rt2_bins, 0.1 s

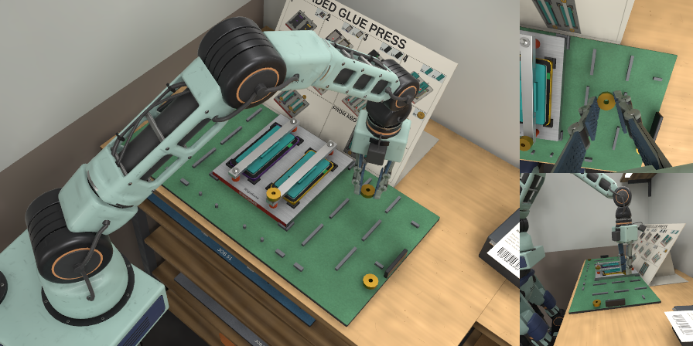R 540 -260 96, 0 0 -100, 30 -95 0, 27. Base. Camera -250 -516 1137, 52 34 -78, 56 -83 1

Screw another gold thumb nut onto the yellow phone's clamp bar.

0 133 135 128 128 127 167 219 128 128 128
